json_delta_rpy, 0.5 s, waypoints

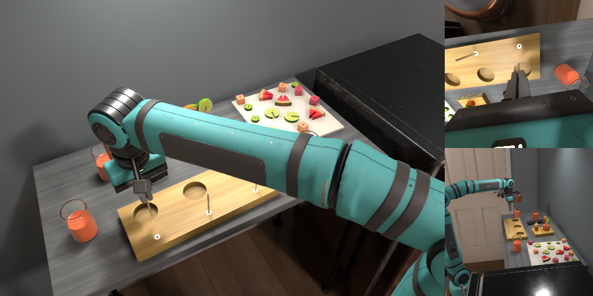R 435 376 1014, 3 0 -100, -27 96 -1, 3. Base. Camera -83 330 1625, 69 -18 -70, -29 -96 -5

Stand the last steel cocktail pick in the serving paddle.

{"arm": {"position": {"x": -37.1, "y": -0.2, "z": -1.7}, "rotation": {"roll": 0.2, "pitch": 0.3, "yaw": -4.2}, "grip": 0.00}, "base": {"forward": -0.2, "left": 0.0, "turn_left": 0.0}}
